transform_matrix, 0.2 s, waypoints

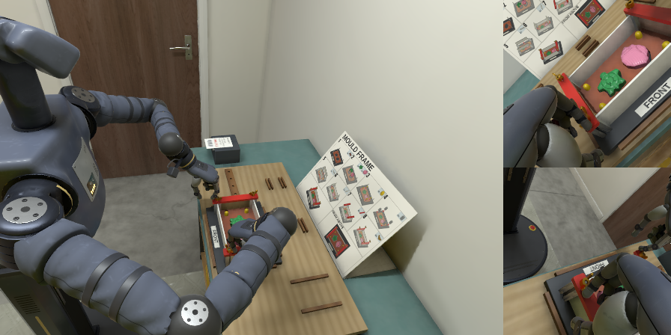R 480 -140 109, 1 0 -100, -58 81 -1, 16, tips 14 24 124, 15 67 125, 6 44 74, -10 40 65, -22 39 60. L 419 108 108, -1 0 -100, -98 20 1, 16, tips 15 -24 124, 15 -67 125, 7 -43 74, -10 -40 66, -21 -39 60. Base. Camera 328 -667 847, 23 75 -62, 97 -24 7
right matrix: -0.812 -0.583 0.008 0.480 -0.583 0.812 -0.002 -0.140 -0.005 -0.006 -1.000 0.109; gripper: 0.016; thumb: 0.014 0.024 0.124; index: 0.015 0.067 0.125; middle: 0.006 0.044 0.074; ring: -0.010 0.040 0.065; little: -0.022 0.039 0.060
left matrix: -0.204 -0.979 -0.006 0.419 -0.979 0.204 -0.001 0.108 0.002 0.005 -1.000 0.108; gripper: 0.016; thumb: 0.015 -0.024 0.124; index: 0.015 -0.067 0.125; middle: 0.007 -0.043 0.074; ring: -0.010 -0.040 0.066; little: -0.021 -0.039 0.060
base: 0.000 0.000 0.000

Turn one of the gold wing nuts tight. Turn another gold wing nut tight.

right matrix: -0.786 -0.618 0.008 0.476 -0.618 0.786 -0.001 -0.144 -0.006 -0.005 -1.000 0.109; gripper: 0.015; thumb: 0.015 0.024 0.124; index: 0.016 0.065 0.124; middle: 0.006 0.044 0.073; ring: -0.010 0.040 0.066; little: -0.021 0.039 0.059
left matrix: -0.161 -0.987 -0.005 0.422 -0.987 0.161 -0.002 0.115 0.003 0.005 -1.000 0.108; index: 0.015 -0.068 0.124; middle: 0.006 -0.043 0.074; ring: -0.010 -0.040 0.065; little: -0.021 -0.039 0.059
